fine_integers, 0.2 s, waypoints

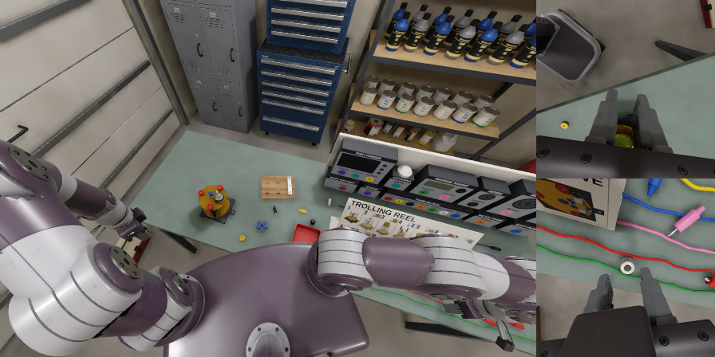R -129 -652 61, 0 -1 -100, -8 -100 1, 36. L 303 339 241, 0 1 -100, 87 50 1, 22. Base. Camera 7 -17 900, 53 -12 -84, -22 -98 0
-12854,-65155,6090,31318,-1216,-61,3600,30292,33860,24145,15743,27180,123,2174,0,0,0

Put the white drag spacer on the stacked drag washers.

-12895,-65251,5675,31347,425,-47,3600,30287,33869,24141,15744,27180,112,2174,-1,-2,0
